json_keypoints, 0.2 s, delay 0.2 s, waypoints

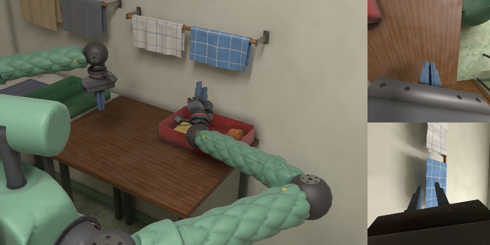R 899 41 250, 74 42 52, -64 22 74, 30. L 660 342 181, 0 -1 -100, -94 34 0, 2. Camera -357 -710 903, 73 48 -48, 56 -83 2
{"right": {"points": [809.5, -8.6, 187.8, 915.0, 35.9, 231.9, 882.8, 46.8, 269.0]}, "left": {"points": [660.1, 342.5, 301.5, 649.2, 345.5, 181.5, 670.3, 337.8, 181.5]}}

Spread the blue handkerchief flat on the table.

{"right": {"points": [795.3, -45.9, 176.6, 903.6, -25.6, 230.4, 871.7, -20.7, 269.1]}, "left": {"points": [658.9, 342.0, 301.7, 647.4, 346.1, 181.6, 672.0, 337.1, 181.8]}}
